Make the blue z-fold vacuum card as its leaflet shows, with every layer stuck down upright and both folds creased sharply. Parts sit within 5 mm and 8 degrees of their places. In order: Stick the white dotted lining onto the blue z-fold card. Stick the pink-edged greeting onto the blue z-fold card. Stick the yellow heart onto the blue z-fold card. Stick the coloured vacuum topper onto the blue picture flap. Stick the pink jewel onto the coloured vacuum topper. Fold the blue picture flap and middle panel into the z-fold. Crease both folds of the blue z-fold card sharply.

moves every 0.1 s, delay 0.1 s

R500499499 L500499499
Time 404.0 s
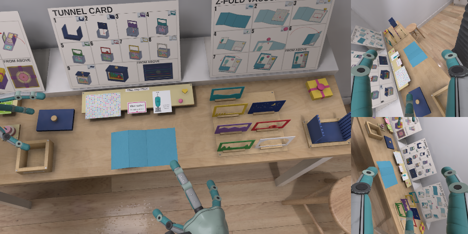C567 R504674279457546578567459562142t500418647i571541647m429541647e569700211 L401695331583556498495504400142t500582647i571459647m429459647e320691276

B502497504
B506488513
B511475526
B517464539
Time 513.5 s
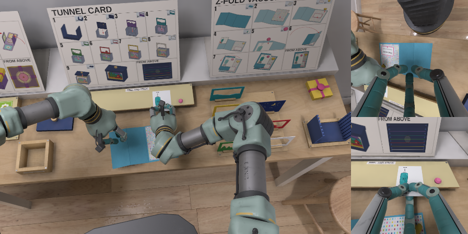C567 R488758367492556583589542481000t500492647i507502646m493505647e549683321 L453739331532594488426517434009t500513647i511493647m490494647e389653293

hold
hold
hold
R500489500 L497502508
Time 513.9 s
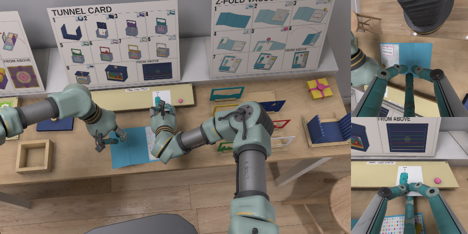C567 R488758367492556583589541481000t500492647i507502646m493504647e549683321 L453739331532594488426517434009t500513647i511493647m490494647e389653293

R500480502e500484504 L494506518
R500472504 L491510529
R500471504t500505498i495499498m506496497 L489513535
R499469504 L488514539
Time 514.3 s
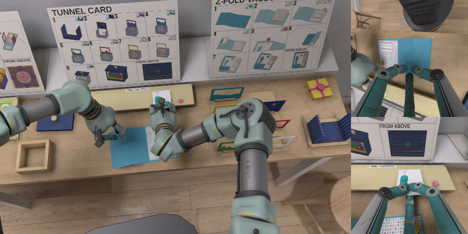C567 R488752368492556582589541481000t500492647i507502646m493505647e550677322 L451741338532594488426517434009t500513647i511493647m490494647e392658295

R497468502 L487514539e528534508
R491472490501499500500m506496496 L489511533500499500500e529531507
R483478475501498500500t500505497 L491509524e526527505
R474487459501497500500 L494505514e520520504
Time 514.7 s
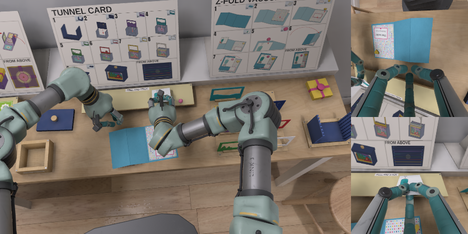C567 R487743368492556583589542481000t500492647i507503646m493505647e551672323 L447745350533594487427517434009t500513647i511493647m490494647e399666297

R469494450501496500500
R466499445501496500500i494498497m506495496
R464502445501496500500i495498497
R461505447502496500500
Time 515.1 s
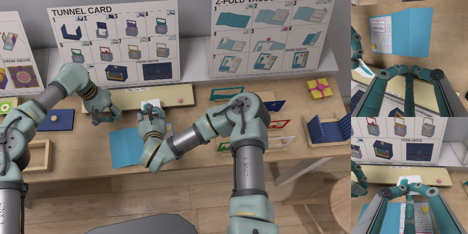C567 R476741351488555583590542486000t500492647i507503646m493505647e541678323 L446747354533594487427517434009t500513647i511493647m490494647e402671298

R459509451502496500500m506496497
R456512458502496500500
R455515466501496500500
R461514476
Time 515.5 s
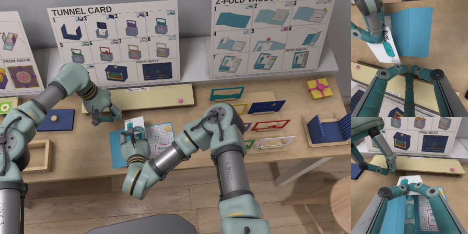C567 R464743337484554583590542490000t500492646i507503646m493505647e529687321 L446747354533594488427517434009t500513647i511493647m490494647e403671298

R470511483501498501500
R483505490
hold
R499499498500499500500
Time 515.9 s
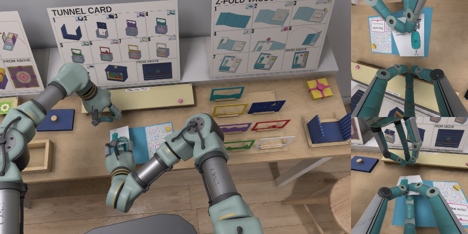C567 R452748330482553583590542493000t500492646i507503646m493505647e518694317 L446747354533594488427517434009t500513647i511493647m490494647e403670298

hold
hold
hold
R500508497500503502500
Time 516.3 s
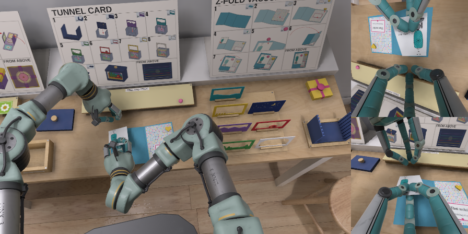C567 R452748330481553583590542494000t500492646i507503646m493505647e518694317 L446747354533594488427517434009t500513647i511493647m490494647e403670298

R500517496499506504500 L501500497
R500523495499506504500e493516491 L503505490
R500523495498505503500 L506512482
R500520494495503501500 L508517475
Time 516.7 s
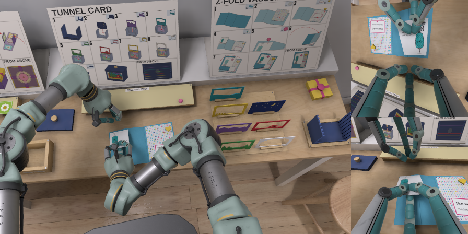C567 R452755329484553583588546488000t500492646i507503646m493505647e516699314 L446749352532594488427517434009t500513647i511493647m490494647e401671297

R501518493492502500500 L510520472
R502514494490501499500 L510519473
R502511495490500498500 L509516476
R502506497493500499500 L506510484
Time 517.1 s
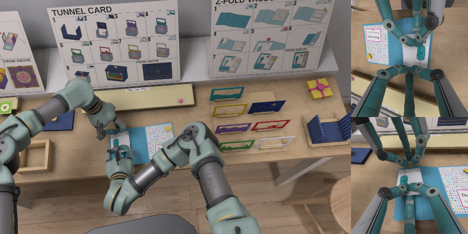C567 R452761327486561578588543482000t500492646i507503646m493505647e516699314 L449756343532594488427517434009t500513647i511493647m490494647e396673295

R501502498496500499500
hold
L500499498
hold
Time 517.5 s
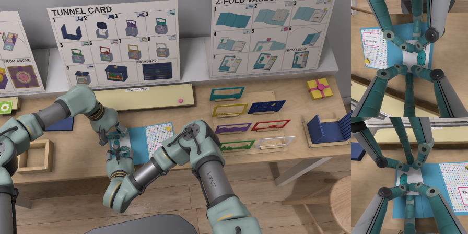C567 R452762327487564575589542480000t500492646i507503646m493505647e516698314 L450757341532594488427517434009t500513647i511493647m490494647e395674295

hold
L500503499
L500507499
L501510499
L501511499
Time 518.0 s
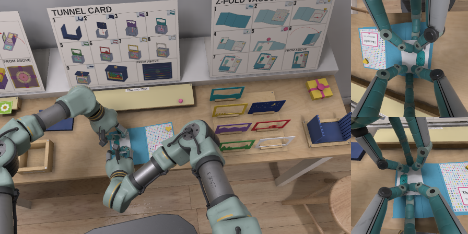C567 R452762327487564575589542480000t500492646i507503646m493505647e516698314 L450759342533594488427517434009t500513647i511493647m490494647e395675295

L501512499
L500511499
L500511499
L500510498
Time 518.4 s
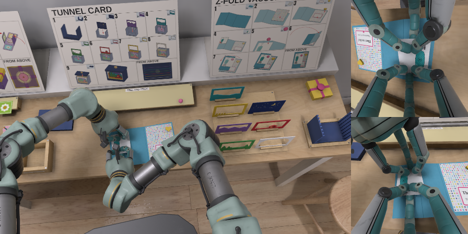C567 R452762327487564575589542480000t500492646i507503646m493505647e516698314 L450764342533594488427517434009t500513647i511493647m490494647e397679294

hold
Lm499500500
Rt500506498i494498497m507495496
Rt500506497i493497496m508495495 Lt500502501m498500500
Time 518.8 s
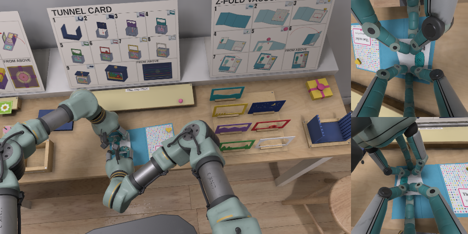C567 R452762327487564576589542480000t500492647i507503646m493505647e516698314 L450764342533594488427517434007t500511646i511493647m491494646e397679294

Rt500507497i492497496m509494495 Lt500503502
Rt500505497i495498497m506496496 Lm497500501
Rt500502499i497499499m503498498 L501504499t500504502
R501497499t500499500i500499500m500499500 L501505499
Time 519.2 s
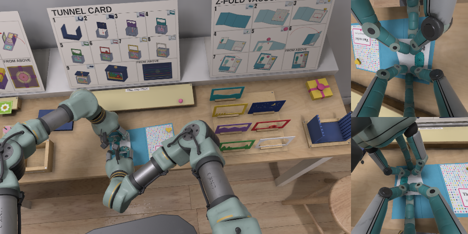C567 R452762327487564576589542480000t500493647i507503646m493505647e516698314 L450764342533594488427517434007t500510646i511493647m490494646e397679294

R501496499t500498500i501501500m499501500 Lt500505502
R501496499t500497500i502501500m498501500 L501506499
R500496499t500497500i504502500m497502500
R500496499t500492500i507504500m494504499 L500507498t500505503m497500502
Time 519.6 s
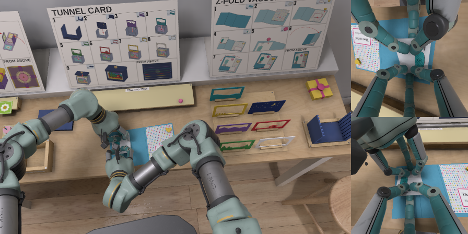C567 R452761327487564576589542480006t500489647i509504646m490507648e516698315 L450764342533594488427517434008t500511646i511493647m490494646e397680294

R500496499t500492500i507505500m492504498 Lt500505503
R501496499 Lm496499502
R501495498m495501498 Lt500506503
Rm498500498
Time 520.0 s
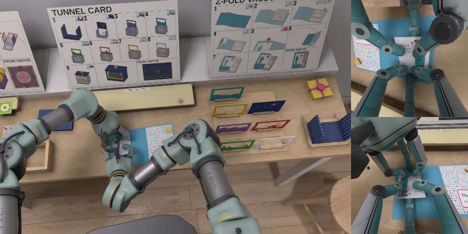C567 R452760327487564576589542480022t500482647i515508646m481511647e517697315 L450764342533594488427517434008t500511646i511493647m490494646e397679294

R501495494m500499498
R501495488 Lt500507503
R502494481m502498498
R503493475m503497498 Lt500507504m495498503
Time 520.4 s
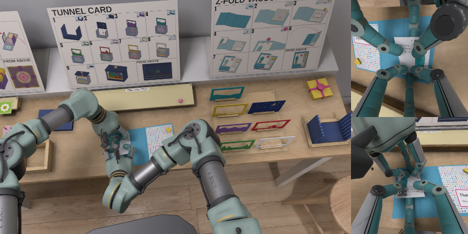C567 R452759327487563576589542480024t500482647i516509646m480512647e517697315 L450764342533594487427517434008t500512646i511493647m490495646e397679294

R507488475498501501500m504497497
R512481478495503502500m505497497 Lm495498502
R520475490493508503500m504499499 L499507498t500508504m495498502
R528476507489512504500m501500501 Lt500509504
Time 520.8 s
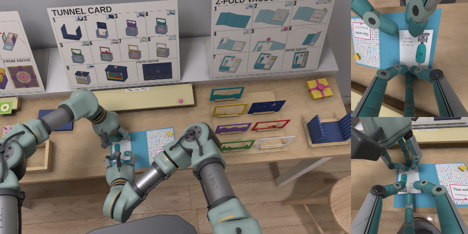C567 R456754319488566574587543475021t500482647i516509646m484508645e519700314 L450764342533594488427517434007t500510646i511493647m490494646e397680294

R534477519487515504500 Lt500510504
R537477525486516505500 Lm494498502
R538478525486517505500 Lt500511505
R538477525486517505500
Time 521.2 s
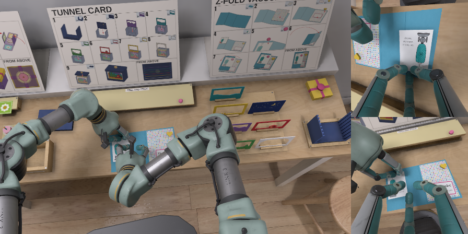C567 R468747326496577564578542454021t500481647i516509646m484509646e532692319 L450764342533594488427517434008t500511646i511493647m489494646e397680294

R537478525485517505500 Lt500511505
R537478525485517505500 L499507498
R537478525485517505500 L499503498t500511504
R537478525486517505500 L499495498500501501500t500512504e501494501
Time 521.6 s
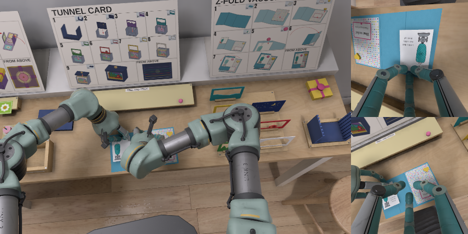C567 R479741333502586552566537435021t500481647i516509646m484509646e543685321 L450764342533594488427517434009t500511646i511493647m489494647e397680294

R534480523487515505500 L499488498500502500500e499489502
R529482518489513504500 L498483497e497487502
R520487511493509503500 L497483496t500501501m503501499e494490499
R511491505496505502500 L493487493501500500500t500493498
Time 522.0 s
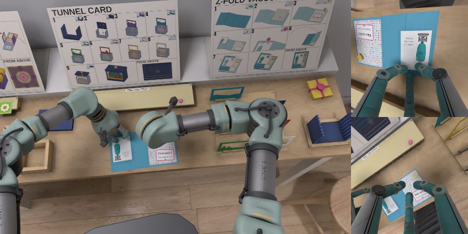C567 R491735340505593537552529420021t500481647i516509646m484509646e556677320 L450761342532594487426516435019t500522650i511493647m485492648e397676295

L489495491t500491497m504502499
L486502490t500493497
L487507492t500496498
L491512494m501500499
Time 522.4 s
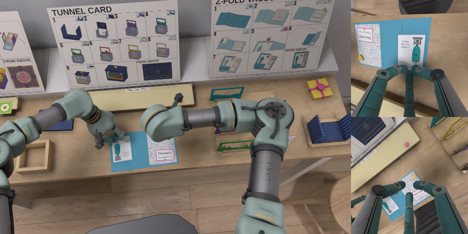C567 R493734341505594535549528418021t500481647i516509646m484509646e560676320 L447760339532594488426517435011t500514647i511493647m489494647e392674293

L496514496
L499514498
L500511499
L500508499
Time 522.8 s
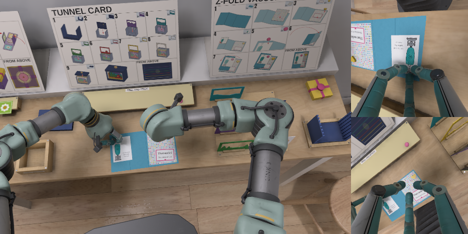C567 R493734341505594535549528418021t500481647i516509646m484509646e560676320 L445764339532594488426517435008t500511646i511493647m490494646e391677292

L500508498m499500501
Lt500503502
hold
Lt500505503m497500502
